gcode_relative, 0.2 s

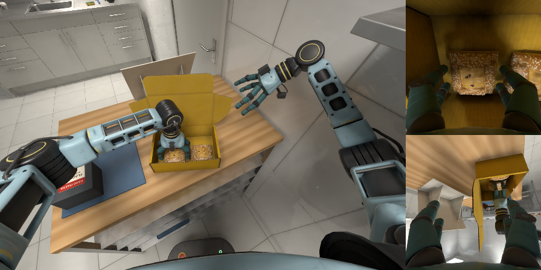R 566 -194 1122, 14 73 -67, -98 21 2, 112, tips 19 -66 131, 19 66 131, -19 66 131, -19 -66 131. L 471 70 933, 0 7 -100, -2 -100 -7, 89, tips 19 53 132, 19 -52 132, -19 -52 132, -19 52 132. Base. Head -6 52. Camera 129 -9 1481, 61 -6 -79, -11 -99 0

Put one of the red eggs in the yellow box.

T2 G91 G1 X0.0 Y0.0 Z0.0 A0.0 B0.0 C0.0 S95.8
T2 M100 (thumb) 0.0 0.9 -0.9
T2 M100 (index) 0.0 -1.3 -0.9
T2 M100 (middle) 0.0 -1.1 -0.9
T2 M100 (ring) 0.0 0.7 -0.9
